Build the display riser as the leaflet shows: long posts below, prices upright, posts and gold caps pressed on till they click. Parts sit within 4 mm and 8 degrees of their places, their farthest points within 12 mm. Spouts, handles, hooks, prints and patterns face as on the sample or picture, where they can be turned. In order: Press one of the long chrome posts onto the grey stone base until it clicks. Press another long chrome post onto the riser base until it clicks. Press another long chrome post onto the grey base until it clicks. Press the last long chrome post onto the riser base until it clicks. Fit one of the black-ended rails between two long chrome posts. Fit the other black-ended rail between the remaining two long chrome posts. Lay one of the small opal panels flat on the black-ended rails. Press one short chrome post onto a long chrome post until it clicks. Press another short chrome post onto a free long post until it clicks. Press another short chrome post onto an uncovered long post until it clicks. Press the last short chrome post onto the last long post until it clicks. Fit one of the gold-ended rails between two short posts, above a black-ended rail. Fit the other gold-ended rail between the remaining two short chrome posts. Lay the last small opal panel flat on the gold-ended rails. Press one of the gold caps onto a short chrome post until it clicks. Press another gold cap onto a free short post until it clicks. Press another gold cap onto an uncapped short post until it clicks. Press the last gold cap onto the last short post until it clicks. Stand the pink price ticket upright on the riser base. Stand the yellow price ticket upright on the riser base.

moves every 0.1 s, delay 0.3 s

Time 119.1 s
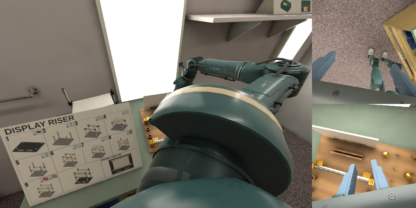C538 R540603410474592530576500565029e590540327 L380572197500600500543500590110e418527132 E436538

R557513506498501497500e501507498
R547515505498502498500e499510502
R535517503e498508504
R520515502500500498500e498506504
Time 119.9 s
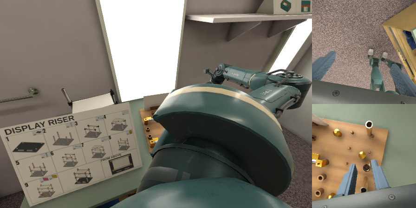C538 R576615413479594527578500563029e591547325 L380572197500600500543500590110e418527132 E436538

hold
R500501500
R500507500
R500514499
R501522499
R501526499
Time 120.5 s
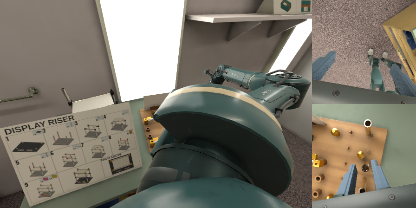C538 R577616414479594527578499563029e591547325 L380572197500600500543500590110e418527132 E436538

R500522499
R500515499
R500508500
hold
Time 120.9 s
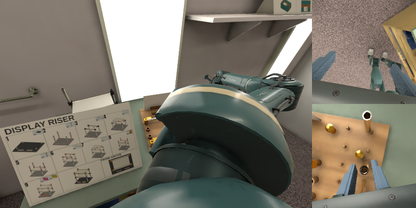C538 R577626413479594527578500563029e590551327 L380572197500600500543500590110e418527132 E436538

hold
R500500500499500500471
hold
hold
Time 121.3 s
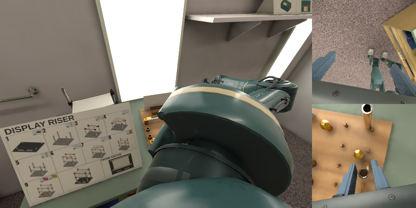C538 R577628413479594527578499563029e589552327 L380572197500600500543500590110e418527132 E436538

hold
hold
hold
R500495500
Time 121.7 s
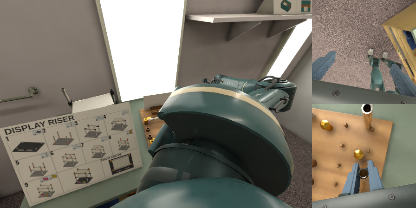C538 R577629413479594526578500563016e589552328 L380572197500600500543500590110e418527132 E436538

R500490500
R497483499e504494493
R491477497
R478477494
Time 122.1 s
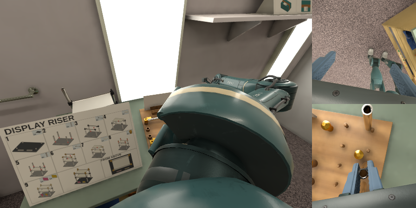C538 R577625413479594526578500563016e589551327 L380572197500600500543500590110e418527132 E436538

R465479490500499501500
R453483487
R445486484500498500500e501488499
R441488483e498492503
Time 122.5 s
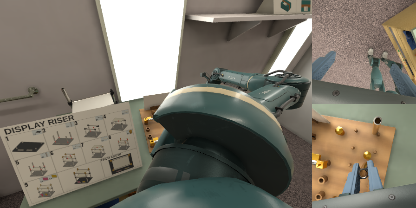C538 R568617410479594526578500563016e592545324 L380572197500600500543500590110e418527132 E436538

R441488483500498501500
R440488483499498501500
R441487483499498501500
R441487484e487499519
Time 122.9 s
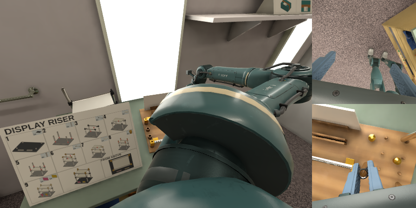C538 R543611403478594526576499565016e591540325 L380572197500600500543500590110e418527132 E436538

R442488484500499500500
R442488483500498500500
R442488483
R441487483499498500500
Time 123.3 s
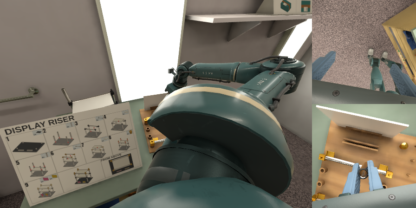C538 R517606396478594525575500566016e585539334 L380572197500600500543500590110e418527132 E436538

R441488483e469508529
R442488483500498501500
R442487484500498501500
R442487483
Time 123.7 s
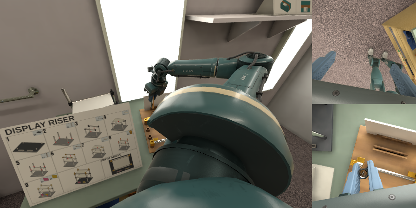C538 R491601388478594524573500568016e573540346 L380572197500600500543500590110e418527132 E436538

R441488483500498500500
R441488484
R442487484500498500500
R442487483
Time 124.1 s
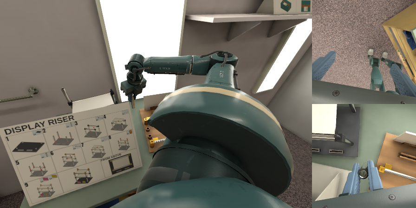C538 R466595380476594523571500570016e553542357 L380572197500600500543500590110e418527132 E436538

R442487483500498501500e443498508
R442488484500498501500
R442487484
R442488483500498500500
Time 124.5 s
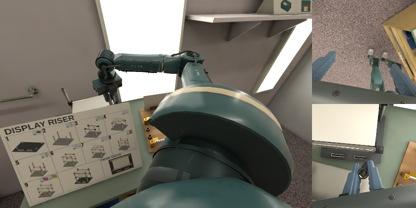C538 R440589373476594523569500572016e528543363 L380572197500600500543500590110e418527132 E436538

R443488483
R450492485500498501500
R460496489
R474501494
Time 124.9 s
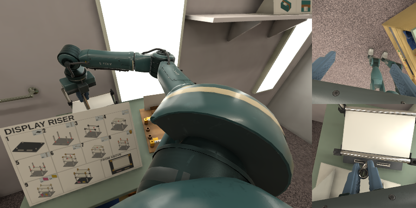C538 R415584365476595522568501574016e503541360 L380572197500600500543500590110e418527132 E436538

R487503497
R496503499
hold
hold
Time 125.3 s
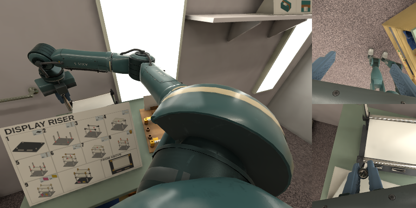C538 R402584361475594521567501575016e491541355 L380572197500600500543500590110e418527132 E436538

R496502499
R491505499
R488507499
R489509499
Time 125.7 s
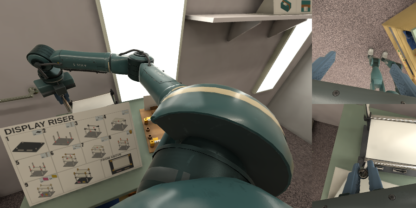C538 R401585361474594521567501574016e490541355 L380572197500600500543500590110e418527132 E436538

R494510499501500500500
R499510500
R500511500
R500512500
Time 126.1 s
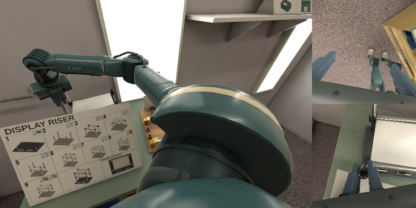C538 R397588361475594522567501574016e486543353 L380572197500600500543500590110e418527132 E436538

R500510500
R500506500
R501504500
hold
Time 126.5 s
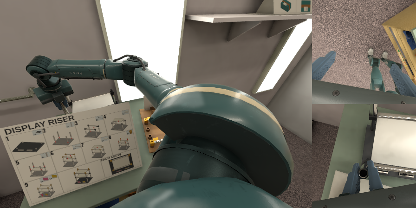C538 R397592361474594522567501574016e486545353 L380572197500600500543500590110e418527132 E436538

hold
R500508500
R500512500
R500515500
R500517500
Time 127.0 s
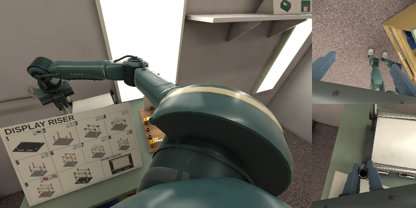C538 R397593361474594522567501575016e486545353 L380572197500600500543500590110e418527132 E436538

R500517501
hold
hold
R500509501
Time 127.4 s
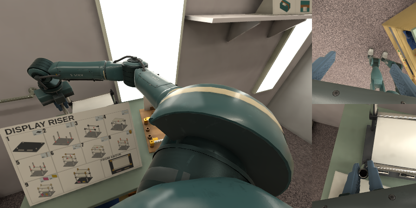C538 R396593361474594523567501574016e486545353 L380572197500600500543500590110e417527133 E436538

R500502501
R500500501
R501500500499500500514
hold
hold
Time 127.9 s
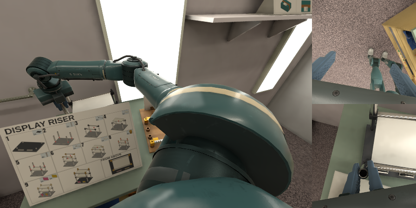C538 R397593361475594522567500575016e486545352 L380572197500600500543500590110e418527132 E436538

hold
hold
hold
R500495500
R500487500
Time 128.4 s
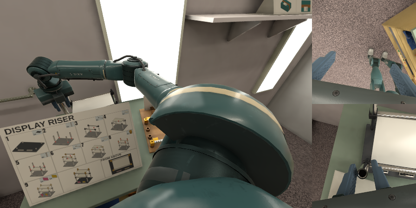C538 R397593361475594522567501574030e486545353 L380572197500600500543500590110e418527132 E436538

R500475500
R501466501e500482500 Le500501500
R509466502
R521472504
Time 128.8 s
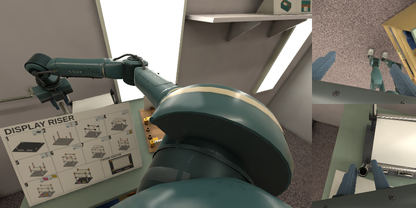C538 R397585361475594522567501575030e486543352 L380572197500600500543500590110e418527132 E436538

R537486508500499500500
R549500511
R556509512
R559512512500499500500
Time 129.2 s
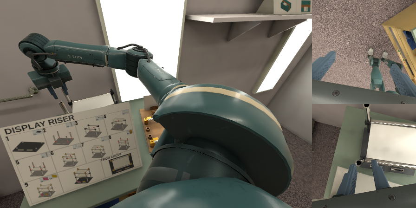C538 R409575363474594522566500575030e494537357 L380572197500600500543500590110e418527132 E436538

R561513512
R561514512
R561513513499499499500
R560513513
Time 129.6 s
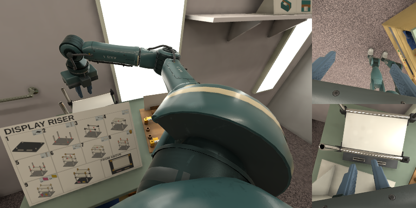C538 R432579368474594522565501576030e520541363 L380572197500600500543500590110e418527132 E436538

R560513513500499500500
R560513512
R560512512500499499500
R560512513500499499500
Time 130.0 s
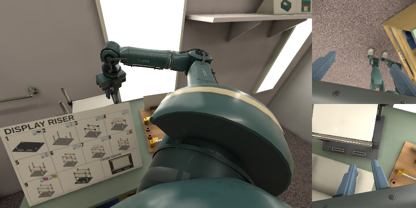C538 R458585374474594521564501577030e548542359 L380572197500600500543500590110e418527132 E436538

R560513513e550498468
R560512513500499500500e546502465
R560512512
R560512512
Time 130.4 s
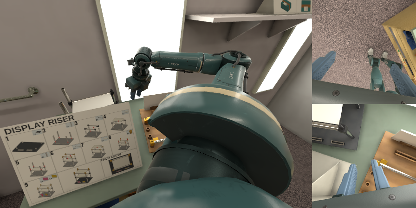C538 R485590380474594521563500577030e572540347 L380572197500600500543500590110e418527132 E436538

R560512513500499499500
R560513513e525502466
R560513513e520505469
R560512513501499500500e516504471
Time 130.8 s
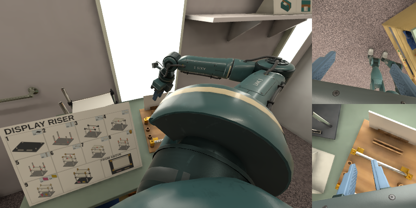C538 R511596385473594521562501578030e587539331 L380572197500600500543500590110e418527132 E436538

R560512513e513504475
R560512513e509506480
R560512513500499499500e506507486
R560513513e504510489
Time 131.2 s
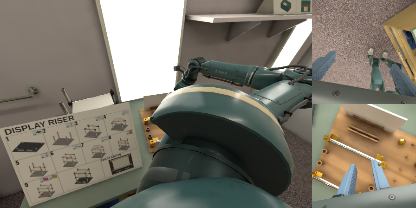C538 R538601391473594521561500579030e595542318 L380572197500600500543500590110e418527132 E436538

R560513512
R558514512501499500500
R548516510
R536517508500499499500
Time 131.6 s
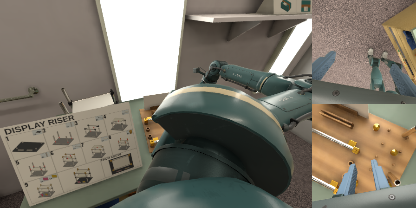C538 R564607397473594520561501580030e597546313 L380572197500600500543500590110e418527132 E436538

R521515505
R509511502
R502506500
hold
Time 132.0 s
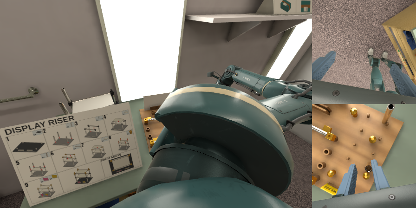C538 R580614400472594520559501581030e596550315 L380572197500600500543500590110e418527132 E436538

hold
hold
R500506500
R500514500e499508499
R500522500e498512500
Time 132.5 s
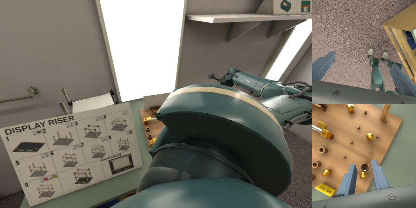C538 R581616401473594520559500581030e596550315 L380572197500600500543500590110e418527132 E436538

R500526499e497514502
R499522500
R500515500
R500507500
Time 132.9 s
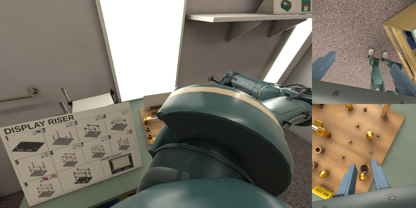C538 R581622400473594520559500580030e595554316 L380571197500600500543500590110e418527132 E436538

hold
R500500500
R500500500500500500470
hold
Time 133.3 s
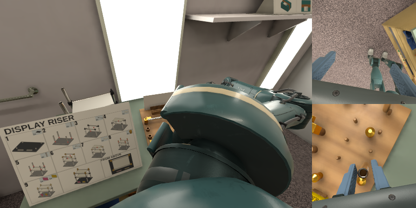C538 R581628400473594520559500580030e594556317 L380572197500600500543500590110e418527132 E436538

hold
hold
hold
hold
hold
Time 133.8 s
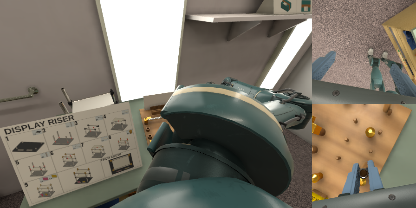C538 R581628400473594520559500580016e594556317 L380572197500600500543500590110e418527132 E436538

hold
R500496500
R500490500
R496482500
R489476501500501500500
R475475503500502500500
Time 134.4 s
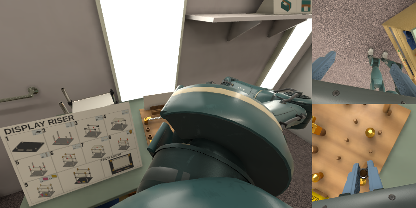C538 R581625400473594520559500580016e595555316 L380572197500600500543500590110e418527132 E436538

R461477505500502500500e499490505
R449481507500503500500
R442484508500504501500
R438485508500504501500e490489522
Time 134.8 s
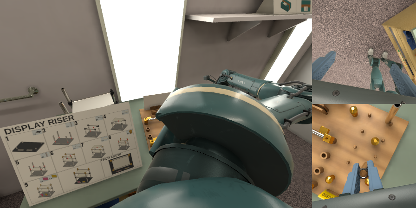C538 R570616402474594521561500579016e595550317 L380572197500600500543500590110e418527132 E436538

R438484507500504500500e487494524
R439484507500505500500
R439484508500505501500
R439485507500504501500e477496531
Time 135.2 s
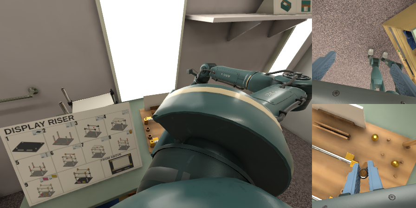C538 R544609404475594522566500575016e591546325 L380572197500600500543500590110e418527132 E436538

R439484508500504500500e473499532
R439484508500504500500e469499532
R439484508500504501500e465498532
R439484507500505501500e461498531
